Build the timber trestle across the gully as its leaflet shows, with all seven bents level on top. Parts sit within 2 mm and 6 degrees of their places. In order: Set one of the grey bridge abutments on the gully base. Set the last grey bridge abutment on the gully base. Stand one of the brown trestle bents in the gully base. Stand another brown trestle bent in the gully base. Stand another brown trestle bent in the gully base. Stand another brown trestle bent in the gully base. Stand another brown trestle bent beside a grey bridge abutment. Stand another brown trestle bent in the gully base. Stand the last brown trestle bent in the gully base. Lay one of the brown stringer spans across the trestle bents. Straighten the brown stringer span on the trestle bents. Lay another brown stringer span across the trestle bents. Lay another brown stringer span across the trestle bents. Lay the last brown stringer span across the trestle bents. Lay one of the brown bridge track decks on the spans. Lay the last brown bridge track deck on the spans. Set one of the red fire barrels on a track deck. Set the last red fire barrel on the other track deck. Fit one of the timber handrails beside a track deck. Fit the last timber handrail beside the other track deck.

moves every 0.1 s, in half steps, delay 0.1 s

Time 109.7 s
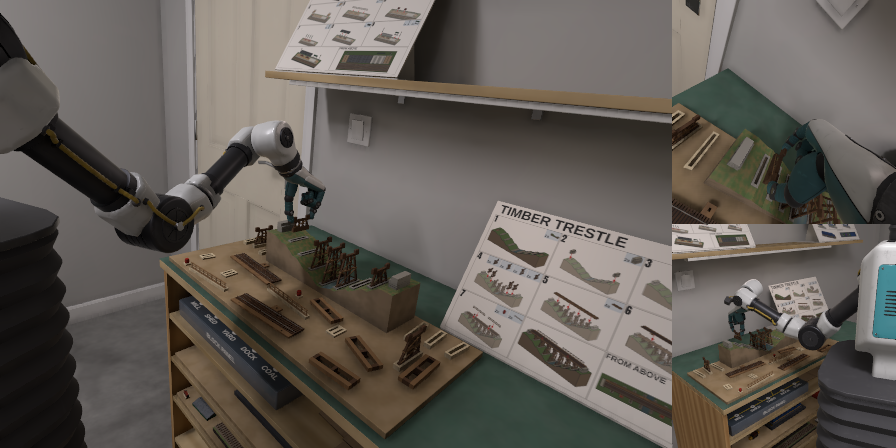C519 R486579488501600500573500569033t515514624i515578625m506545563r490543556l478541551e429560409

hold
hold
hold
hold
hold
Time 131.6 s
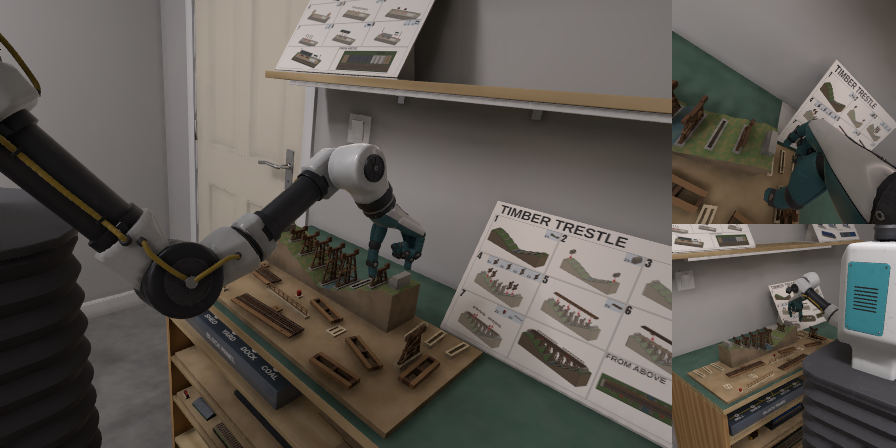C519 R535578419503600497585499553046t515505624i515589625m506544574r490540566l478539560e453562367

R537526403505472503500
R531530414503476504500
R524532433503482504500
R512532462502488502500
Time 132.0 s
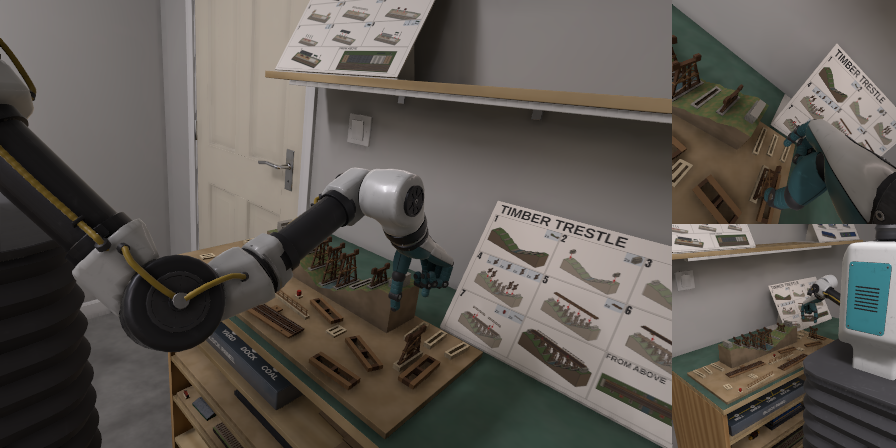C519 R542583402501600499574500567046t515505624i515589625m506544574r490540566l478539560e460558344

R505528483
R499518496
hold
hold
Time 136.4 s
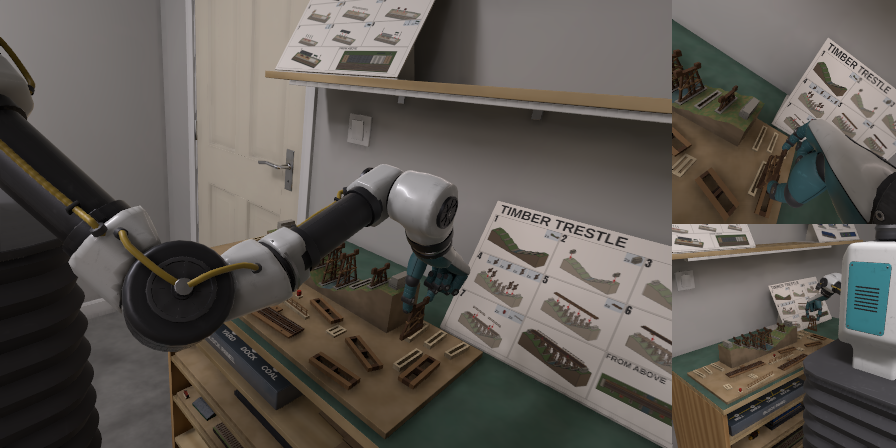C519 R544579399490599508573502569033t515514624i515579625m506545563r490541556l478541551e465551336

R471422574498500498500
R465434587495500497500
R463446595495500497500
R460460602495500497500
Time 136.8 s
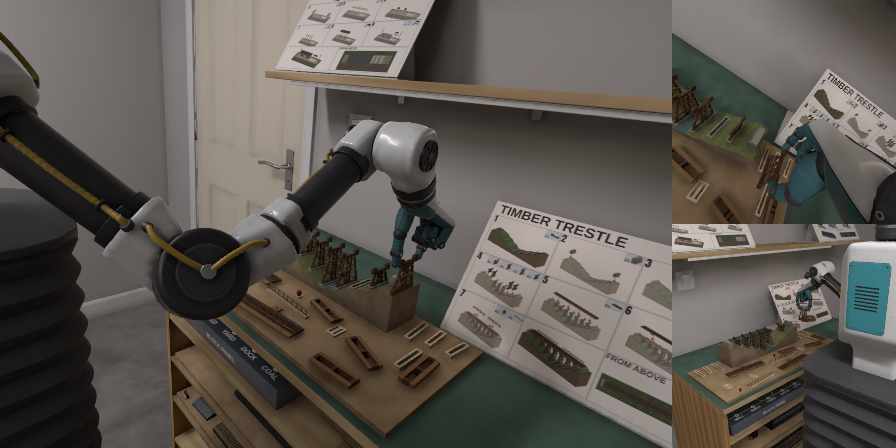C519 R538566413492600505573502569033t515514624i515579625m506545563r490543556l478542551e466552350

R460472604495500497500
R458490604495500497500
R458506602495500495500
R461532596
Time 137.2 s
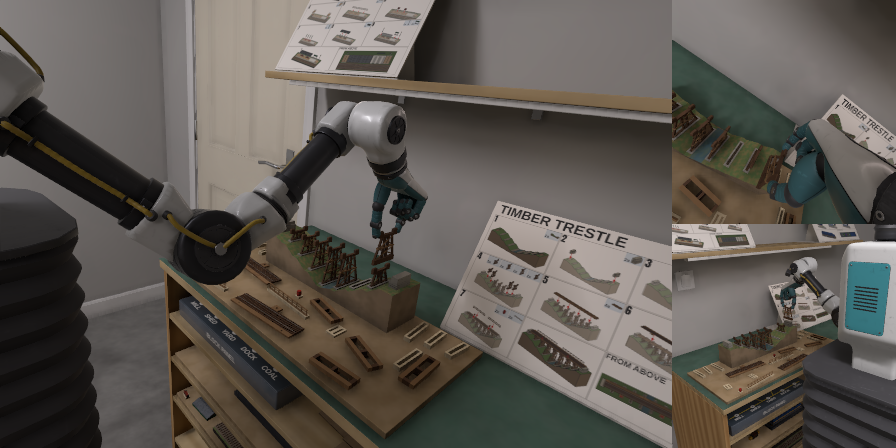C519 R531562433494600503573503569033t515514624i515579625m506545563r490543556l478542551e461553374

R467552584497500496500
R477570556
R485576531
R491566509500500498500
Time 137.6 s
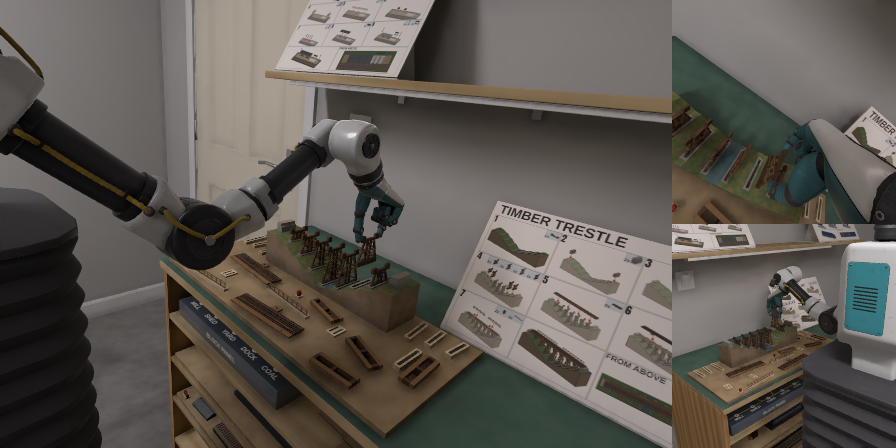C519 R525573448495600501573503569033t515514624i515579625m506545563r490543556l478542551e452555387

R494546503
R496522501
hold
hold
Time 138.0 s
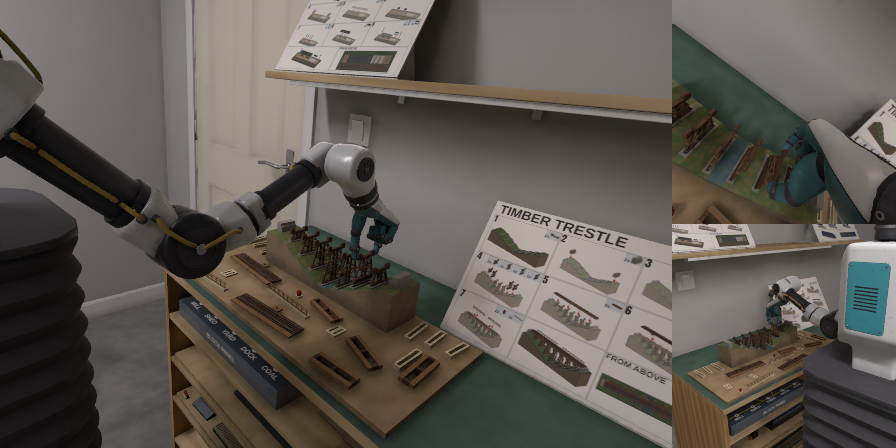C519 R525582448496600501573503569033t515514624i515579625m506545563r490543556l478542551e449558387

R498496498
hold
hold
hold
hold
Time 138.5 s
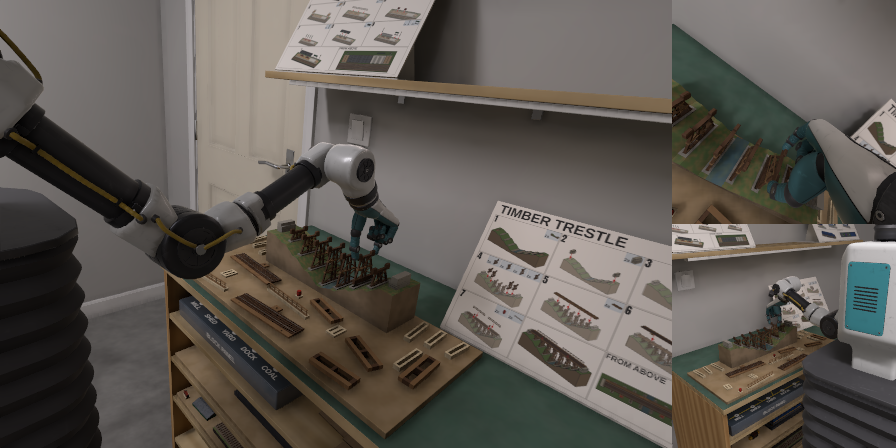C519 R525582448496600501573502569033t515514624i515579625m506545563r490543556l478542551e449558387

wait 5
R494496501500500498500
R494500501
R494502501498500498500
R496504499
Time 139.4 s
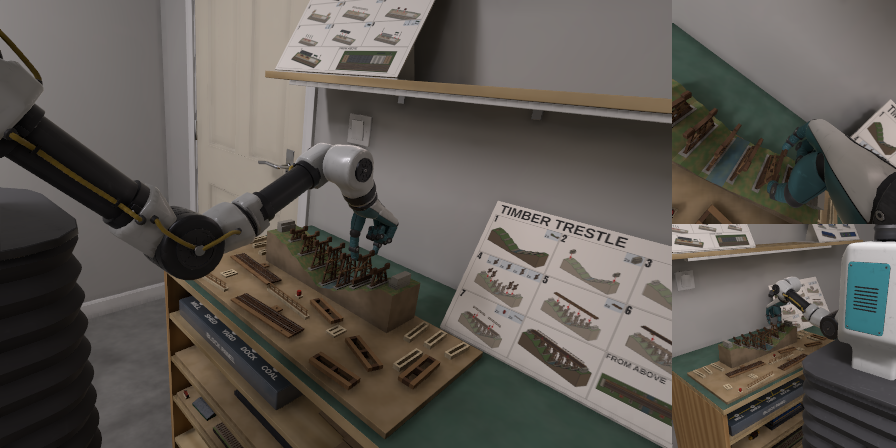C519 R525582448497600501573502569033t515514624i515579625m506545563r490543556l478542551e448558387

R498502500
R498502498
R498500500
R496502499
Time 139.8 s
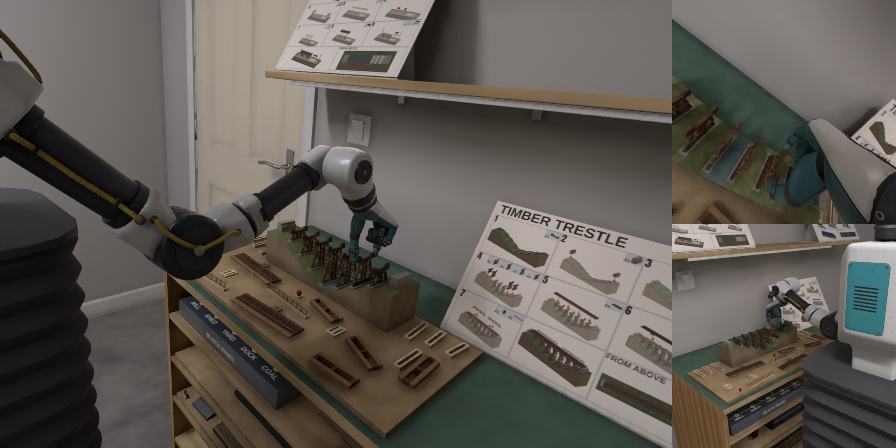C519 R525583448497600500573502569033t515514624i515579625m506545563r490543556l478542551e448558387

R496504501
R496506501
R498506500
R498504498
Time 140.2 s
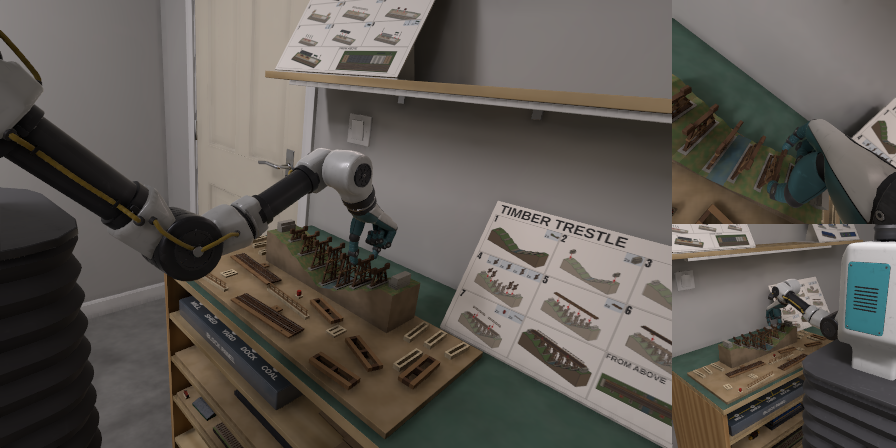C519 R525585448497600500573503569033t515514624i515579625m506545563r490543556l478542551e448559387

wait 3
Rt501508499i501492499
Rt500501500i500500501
Rt500498500i500502500
Rt500496500i500504500
Rt500493500i500506500m500499503r500499502l500499501
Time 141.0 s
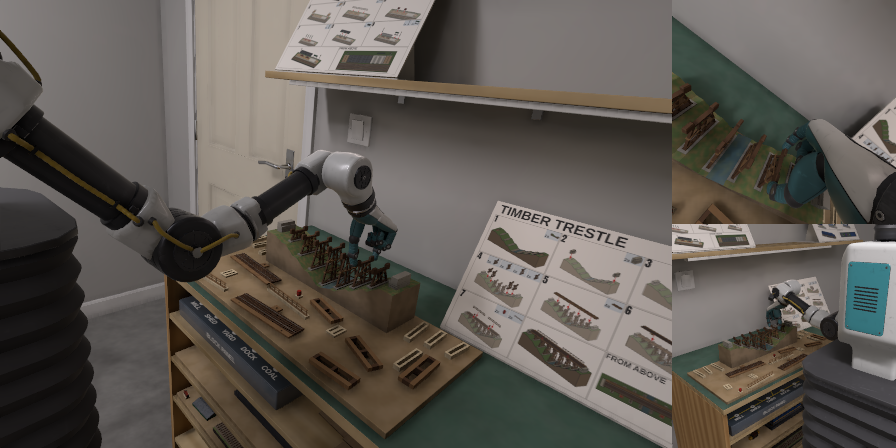C519 R525585448497600500573503569036t515513624i515581625m506545563r490543556l478542551e448559386

Rm500499507r500497503l501498505
Rt500497500i500502500m500498507r500498506l500499503
Rm500500506r500499504l501498503
Rm500500504l501498503
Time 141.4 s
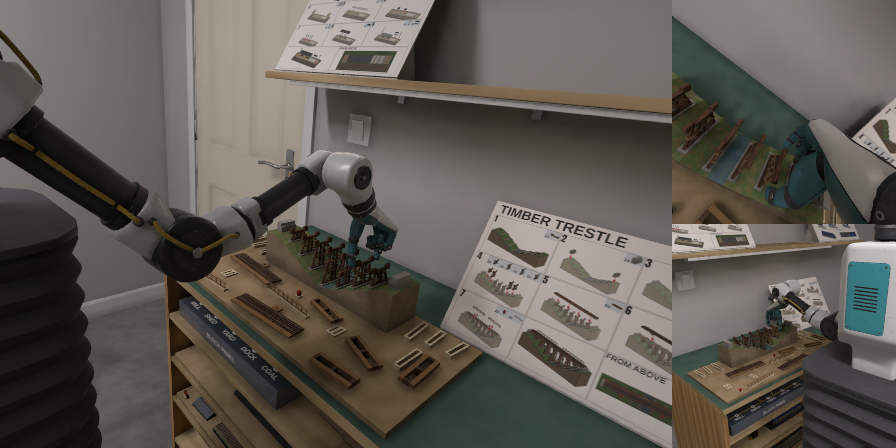C519 R525585448497600500573503569043t515507624i515586626m506543570r490540561l478540555e448559386

Rt500501500m500500503r500500502
Rm500500502r500500502
R496494501r500500502l500500502
R496484501r500500502
R496468501r500500502
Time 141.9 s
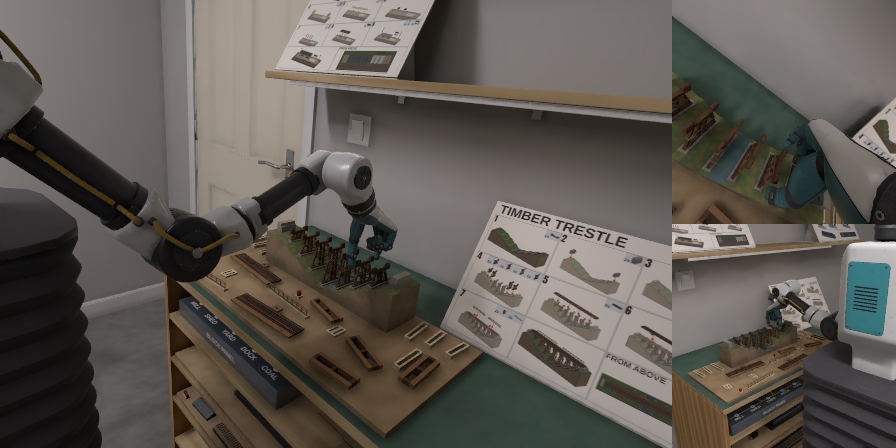C519 R525585448497600500573503569043t515507624i515586626m506543574r490540564l479538558e447559386

R501454494t500488500i500512500r500500502l500501501
R505450481500498500500t500481499i500518498
R513458455500498498500i500515498
R523472427502498498500
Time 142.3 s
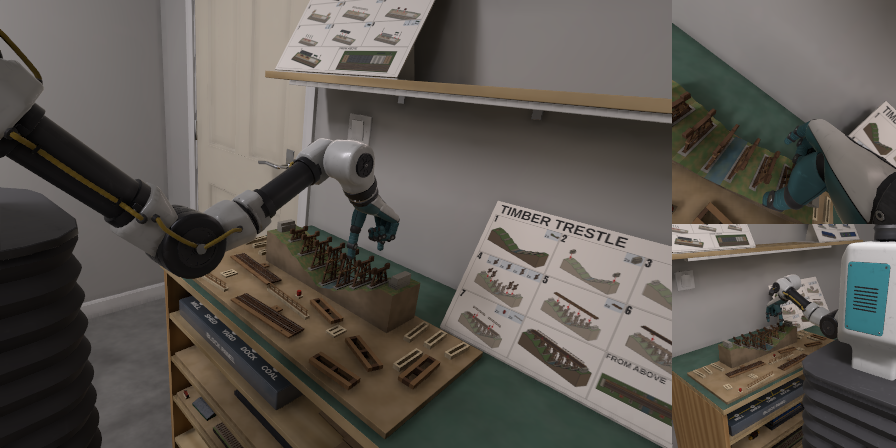C519 R525579447497600500573502569060t515496624i515598625m506543574r490540566l478539560e449557386

R531488404502498498500
R537500393500496498500
R537510391500496498500
R537518393500496500500
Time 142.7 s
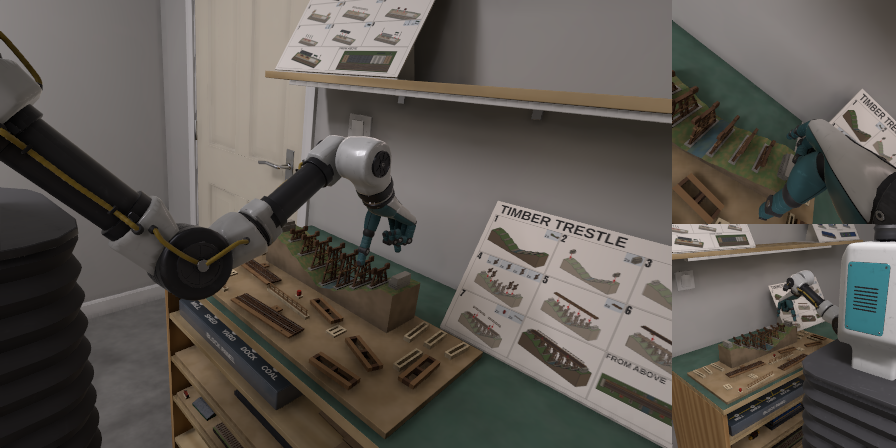C519 R532576430499600500571501570071t515488623i515605624m506543574r490540566l478539560e456559371

R535528393500496500500
R536534395502496498500
R534542397
R533550402502498498500
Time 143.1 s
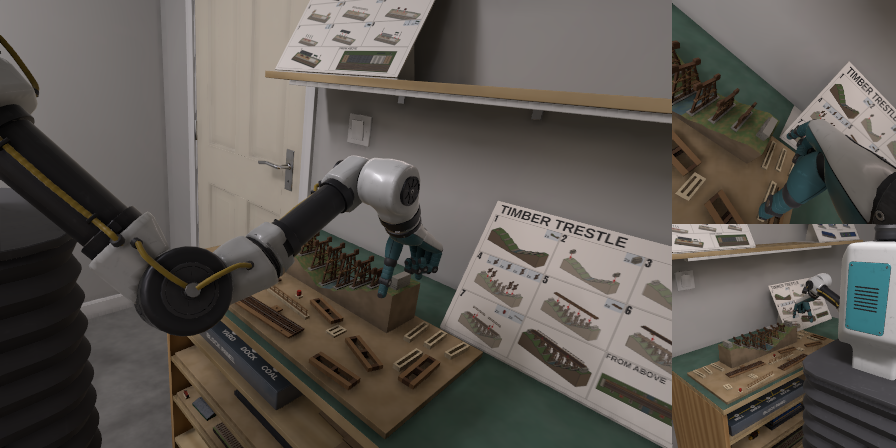C519 R539582410499600500569500572071t515489623i515605624m506543574r490540566l478539560e461558349

R528562412500498498500
R523570431500498498500
R513566457500498498500
R505552479
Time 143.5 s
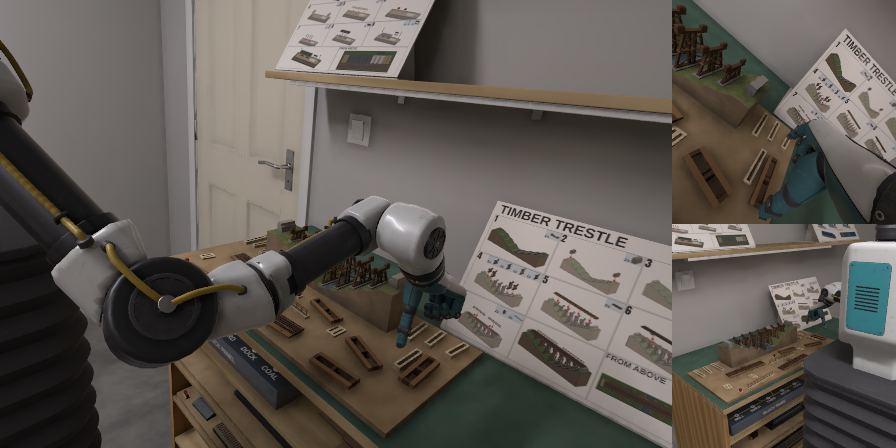C519 R546593393500600501568499573071t515489623i515605624m506543574r490540566l478539560e461555334

R499534494
hold
hold
hold
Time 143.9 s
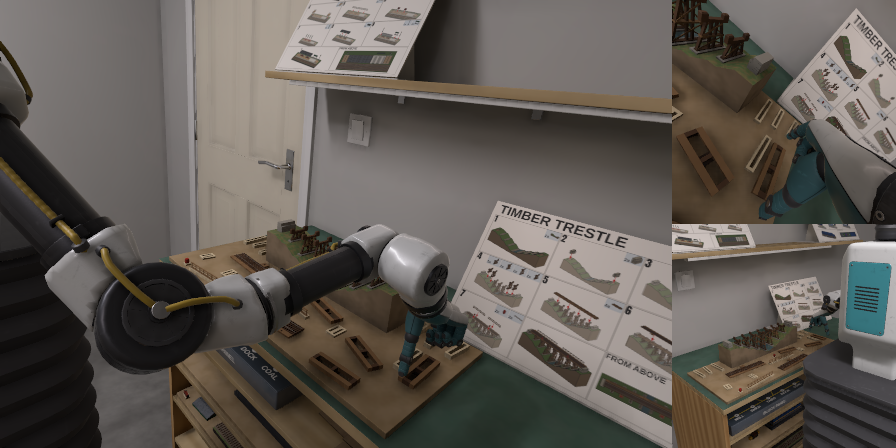C519 R547602390501600501568499573071t515489623i515605624m506543574r490540566l478539560e460557334

hold
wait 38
R498510500t500501501i500499501
R498524498
R498532500
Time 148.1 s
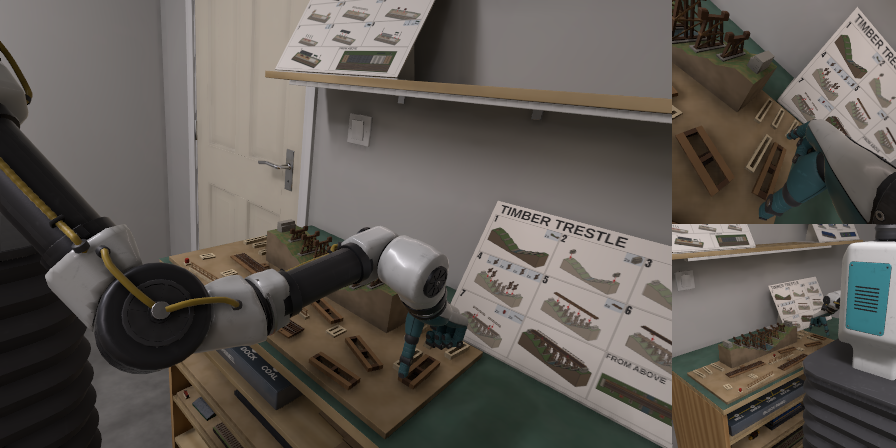C519 R547603390501600501568499573070t515489623i515604624m506543574r490540566l478539560e460557334

R498528500
R498516500
hold
hold
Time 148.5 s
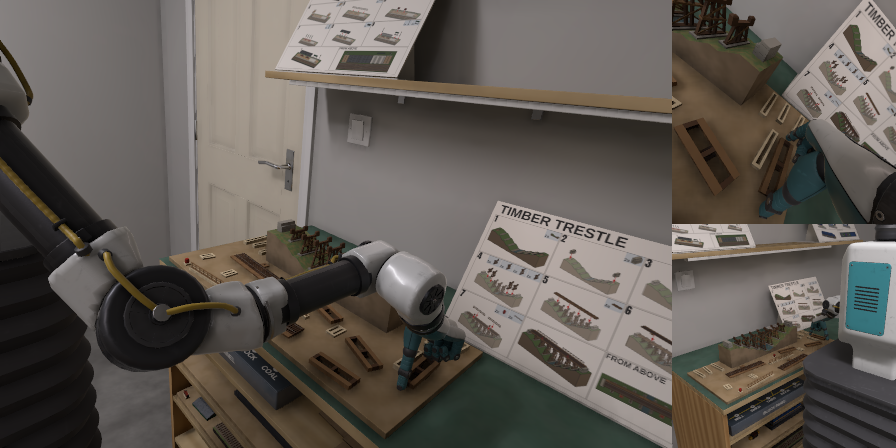C519 R547608390501600501568499573068t515490624i515602625m506543574r490540566l478539560e459558336

Rt500507501i500495501
hold
Rt500506500i500498500
Rt500504501i500502500
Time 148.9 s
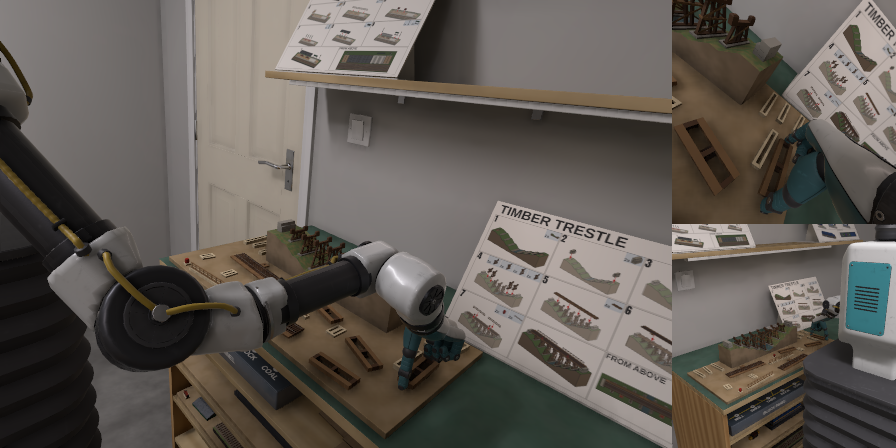C519 R547608390501600501568499573061t515494624i515596627m506543574r490540566l478539560e459558336

Rt500511502i500496501m500500498r500500498l501500498
Rt500517503i500487502m500500497r500500497
Rt500516502i500483502m500500497r500500497l501500497
R498488500m500500497r500500497
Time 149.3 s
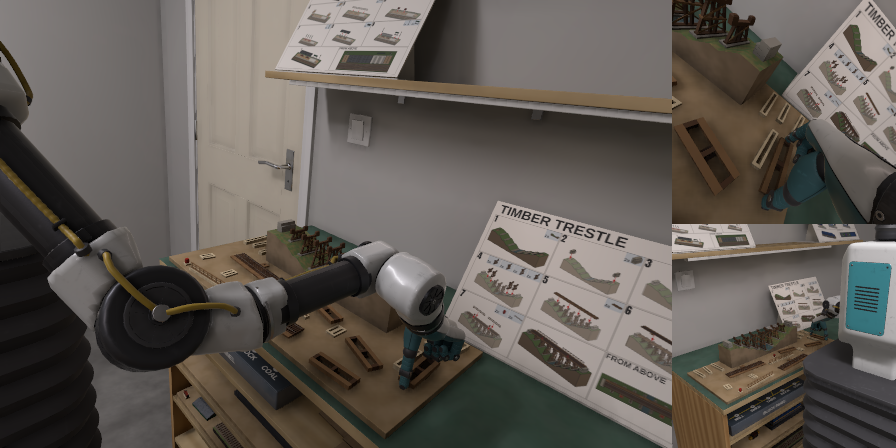C519 R547608390501600501568499573058t515497625i515597626m506543572r490540564l479539558e459558336

R498482500m500500497r500500497l500500498
R498472500t500516501m500500497r500500497l500500498
R496466501m500500497r500500497l500500498
R496460501
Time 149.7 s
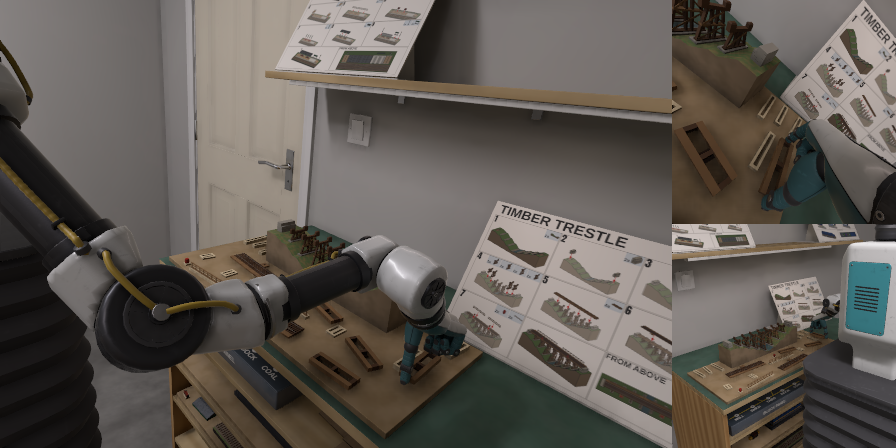C519 R547605390501600501568499573058t515497625i515596626m506544568r490540560l479539555e459558335

R498458500m500500497r500501497l500501498
R498470500
hold
Rm500501498r499501499l500501498
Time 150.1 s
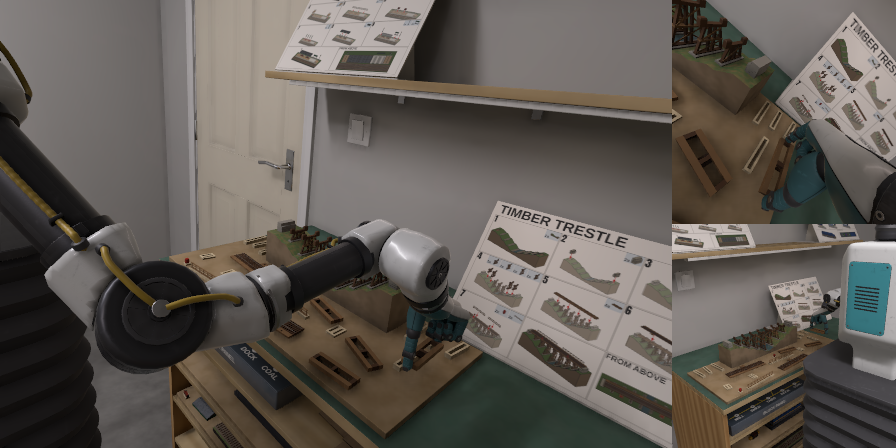C519 R547599390501600501568499573058t515497625i515596626m506544565r490541557l479540553e460556333

hold
hold
R496480503500504500500r500502499l500501500
R493462509500508500500
R486446525500518500500
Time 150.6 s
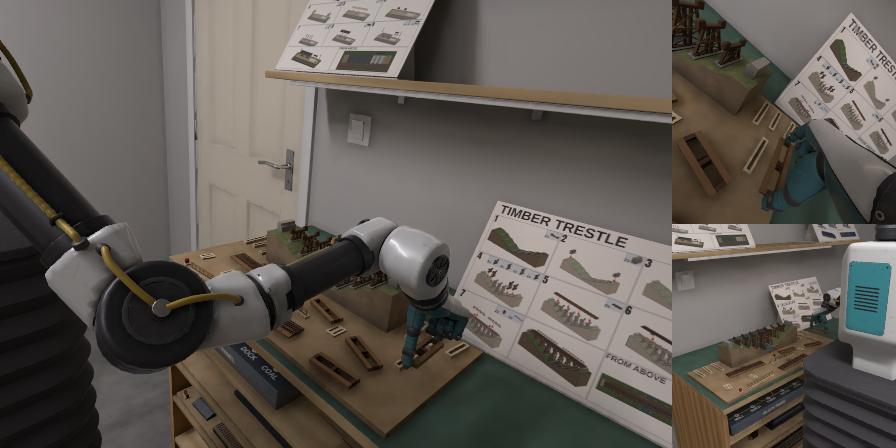C519 R547598390501600501569499572059t515497625i515596626m506545563r490543556l478542551e460556333

R478442540500528500500
R474446553500534500500
R473452557500538500500
R473460559500540500500
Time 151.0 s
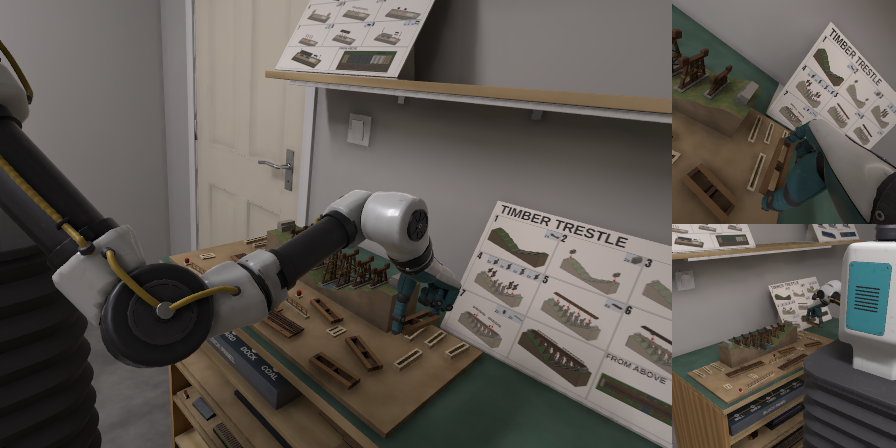C519 R543588398501600501581499558059t515497625i515596626m506545563r490543556l478542551e459558337

R471464559500542500500
R471470559500540500500
R473472557500540500500
R473476557498540500500
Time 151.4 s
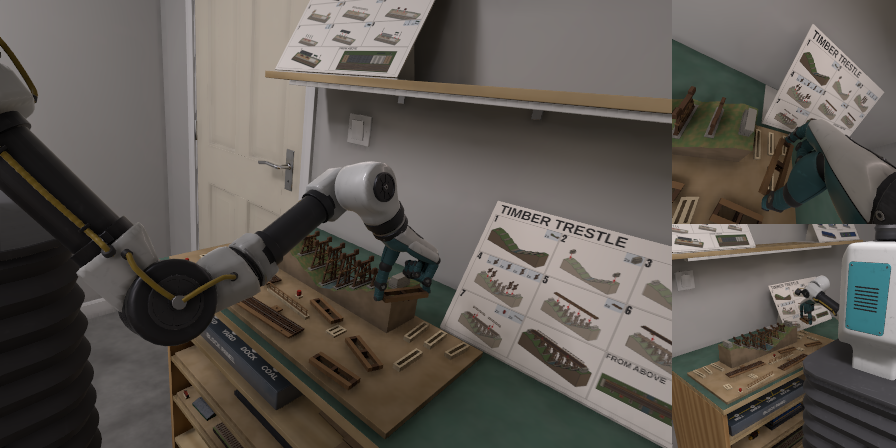C519 R538582409501600501594499534059t515497625i515596626m506545563r490543556l478542551e455563354

R473476557498540498500
R471478559498540498500
R471480557500542500500
R471482557500542500500
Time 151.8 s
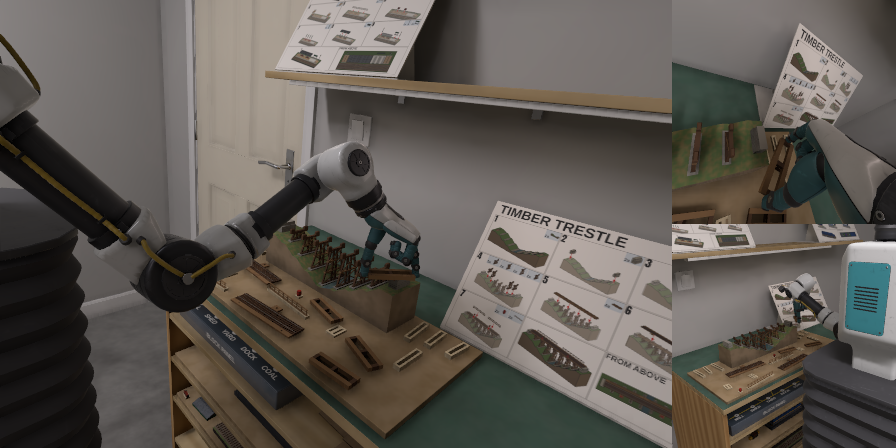C519 R533578421501600500600499507059t515497625i515596626m506545563r490543556l478542551e449564373

R473484557498540500500
R473486557498540500500
R473486557500540500500
R471488557500540498500
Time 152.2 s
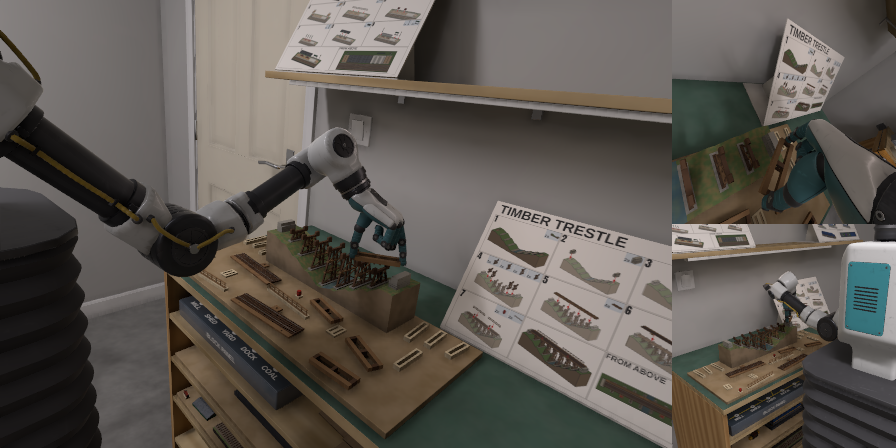C519 R528575432501600499598499479059t515497625i515596626m506545563r490543556l478542551e445559390

R471490557500540498500
R473492557500540500500
R473494557500540500500
R473498557500540500500
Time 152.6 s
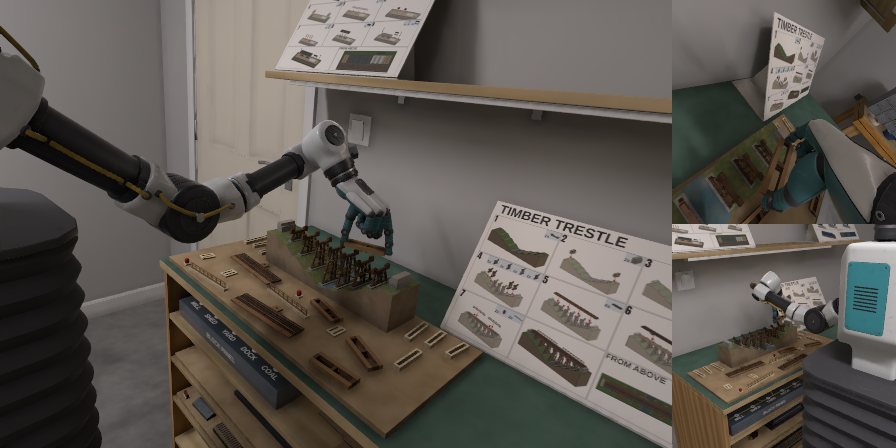C519 R523574443501600499589499454059t515497625i515596626m506545563r490543556l478542551e442550402

R472502555500538500500
R476506551500536500500
R478512542500530500500
R484520525500520500500
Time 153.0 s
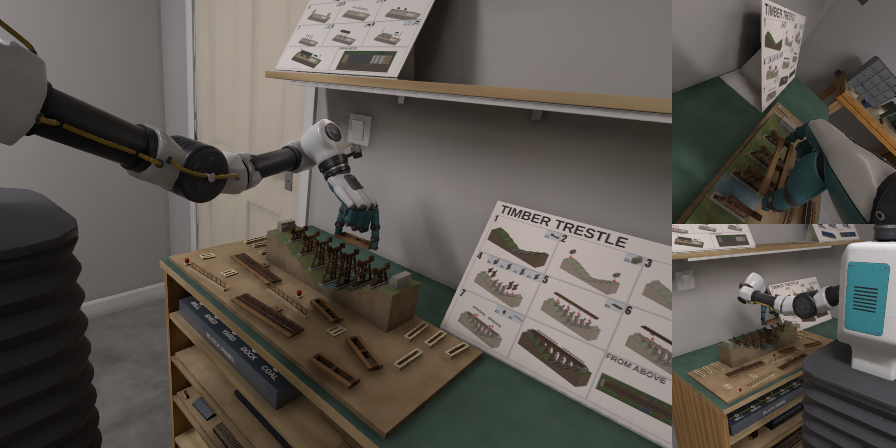C519 R519576453501600498574498433059t515497625i515596626m506545563r490543556l478542551e443537413

R490524512500510500500
R494518503
hold
hold
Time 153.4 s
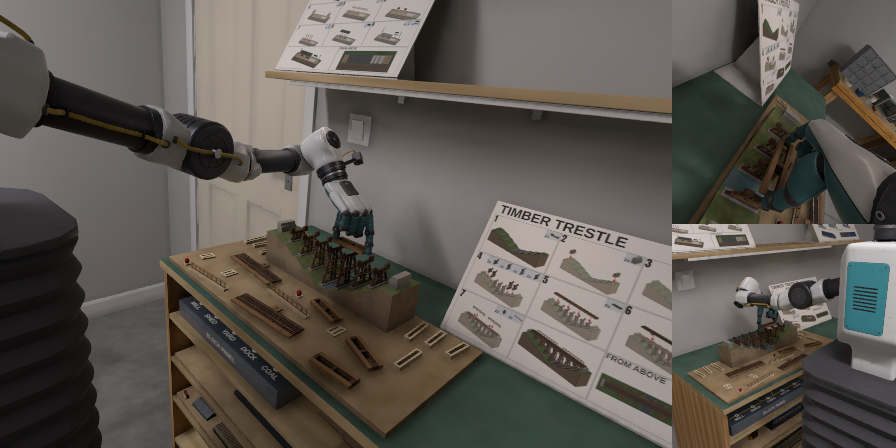C519 R517580456501600498569498428059t515497625i515596626m506545563r490543556l478542551e444528416

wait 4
R496496499
R494498499
R494500501
R494504501
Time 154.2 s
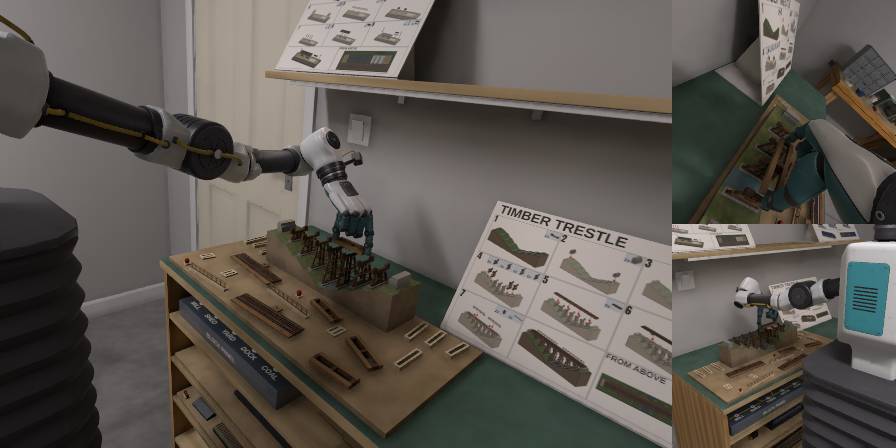C519 R517580456501600498569498428059t515497625i515596626m506545563r490543556l478542551e444528416

R496504499
R496502499
R498500498
R498500498
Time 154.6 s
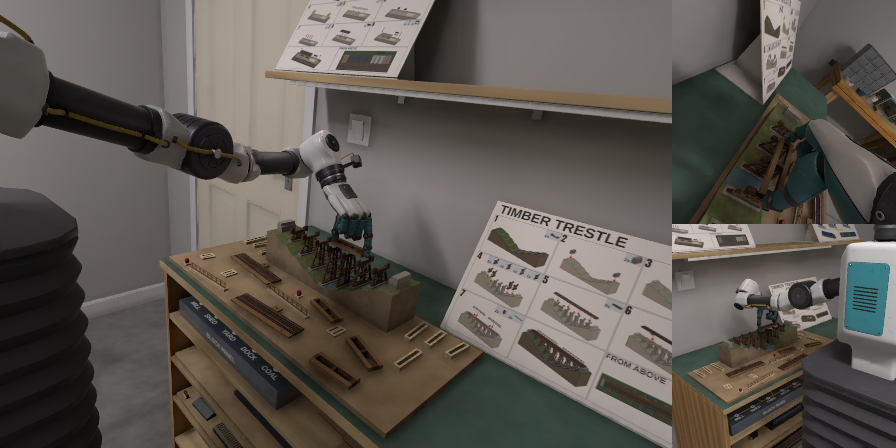C519 R517582456501600498569498428059t515497625i515596626m506545563r490543556l478542551e444528417

R498502498
R496502499
R496502499
R496504499
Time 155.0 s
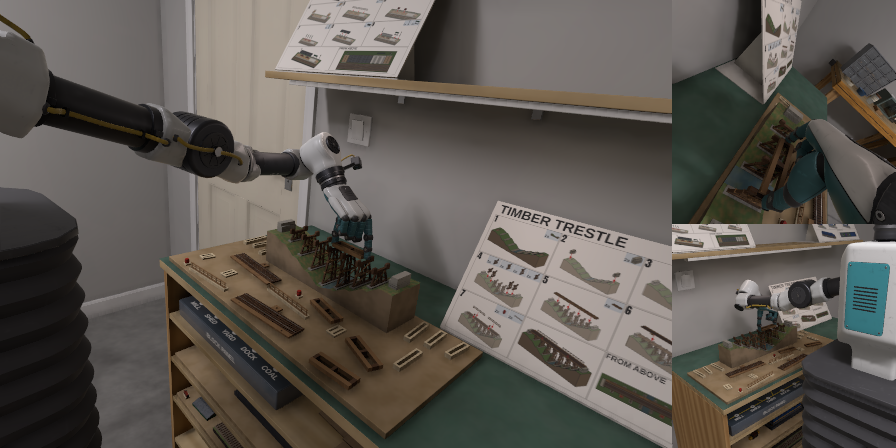C519 R517583456501600498569498428059t515497625i515596626m506545563r490543556l478542551e444527417

R496506499
R496504499
R496502499
hold
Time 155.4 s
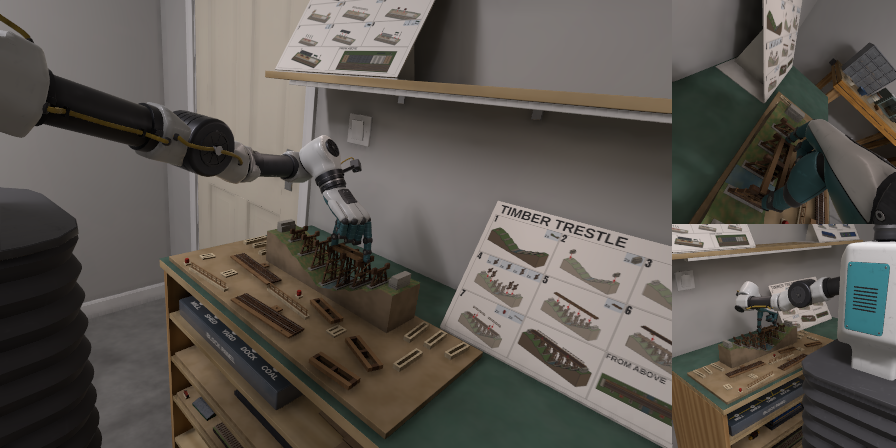C519 R517584456501600498569498428059t515497625i515596626m506545563r490543556l478542551e444526417

hold
Rt500512502i501488502
Rt500504501i500496501
Rt500499500i500501500
Rt500497500i500503500
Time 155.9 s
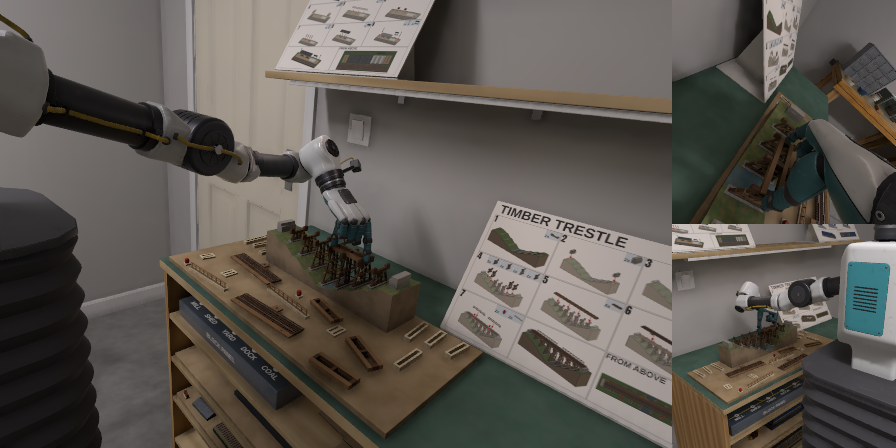C519 R517584456501600498569498428060t515496625i515598626m506545563r490543556l478542551e444526417

Rt500497500
Ri500501500
hold
Ri500502500
